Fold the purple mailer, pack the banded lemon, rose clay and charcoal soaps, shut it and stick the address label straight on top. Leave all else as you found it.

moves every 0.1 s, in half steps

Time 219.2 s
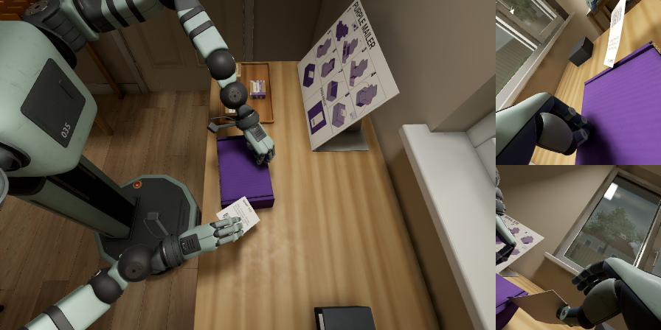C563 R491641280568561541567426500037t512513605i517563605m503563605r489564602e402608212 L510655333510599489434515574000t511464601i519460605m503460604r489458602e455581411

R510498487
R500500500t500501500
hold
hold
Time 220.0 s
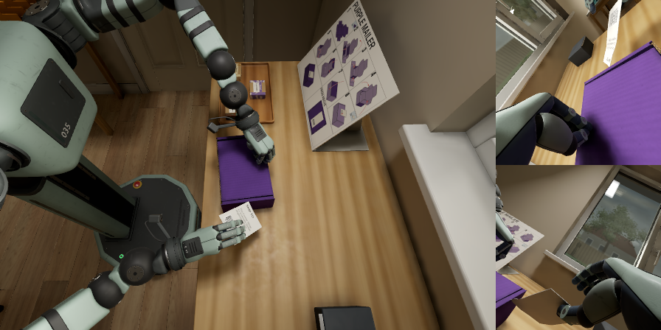C563 R491641280567562541568427500035t513515605i517563605m503563605r489564602e401607212 L510655333510599489434515574000t511465601i519461604m503460604r489458602e455581411

hold
R500498503
hold
L493514504503504503500
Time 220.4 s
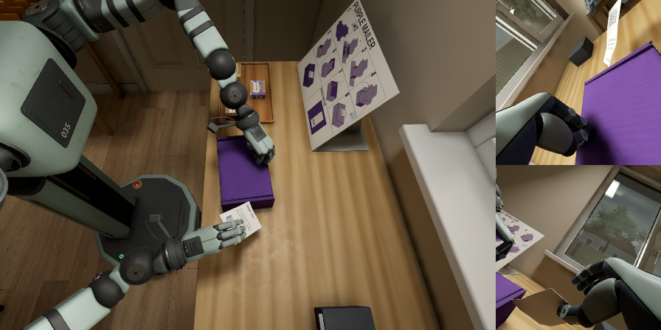C563 R491641280567562541568427500035t513516605i517563605m503563605r489564602e402607212 L510655333510599489435515574000t511465601i519461604m503460604r489458602e455581411

L482512499504512504500
Rt500501500 L469512495507518507500
L460512490506522508500
L457512490506522508500i501498501
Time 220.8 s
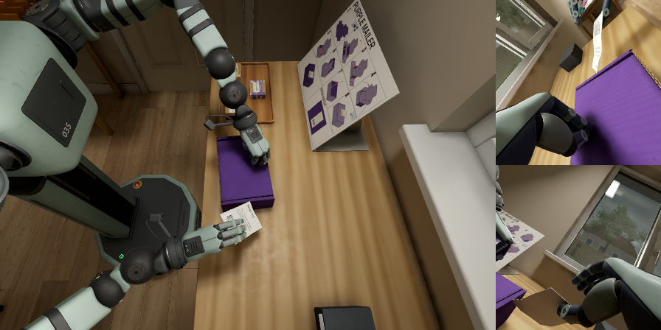C563 R491641280567562541568427500034t513516605i517563605m503563605r489564602e402607212 L505655332506599492444510582000t510465601i519462604m502459604r489458602e455579410

L459512491507522507500m500498502
Rt499500500 L460512493507522507500
L459512494507522507500
Rt499499499 L456510497507522507500
